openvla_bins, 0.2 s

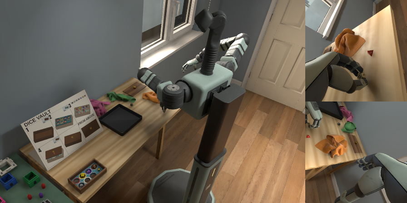R 286 -228 1914, -9 79 61, -99 -12 0, 81, tips 13 -10 103, 18 89 104, 3 90 105, -11 90 102. L 84 61 1829, -8 78 62, 12 63 -77, 15, tips 13 -24 104, 20 -51 105, 5 -51 105, -8 -35 51. Base. Camera 1194, 8 -78 -62

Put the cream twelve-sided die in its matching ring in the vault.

128 128 128 128 128 128 255 128 128 128 128 128 128 128 128 128 128 128 128 128 128 128 128 128 128 1 128 127 128 128 128 128 128 129 128 128 128 128 128 128 128
